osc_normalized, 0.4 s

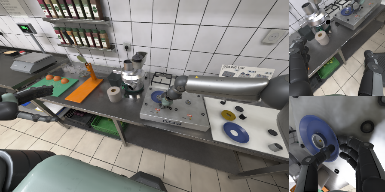R 629 20 924, 43 21 -88, -79 -39 -48, 10, tips 0 -14 144, 23 12 146, 0 14 146, -23 12 146. L 279 478 1159, 73 -46 -51, -65 -70 -30, 126, tips 0 76 145, 23 -74 147, 0 -74 147, -23 -74 147. Base. Head 16 45. Camera 131 24 1474, 68 19 -71, 27 -96 0

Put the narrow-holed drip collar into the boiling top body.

[-0.033, -0.017, 0.069, 0.000, 0.000, 0.000, 0.77, 0.000, 0.000, 0.000, 0.000, 0.000, 0.006, 0.000, 0.000, 0.000, 0.000, 0.000, 0.000, 0.000, 0.000, 0.000, 0.000, 0.000, 0.000, -1.00, 0.000, 0.000, 0.000, 0.000, 0.000, 0.000, 0.000, 0.000, 0.000, 0.000, 0.000, 0.000, 0.000, 0.000, 0.000, 0.000, 0.000]
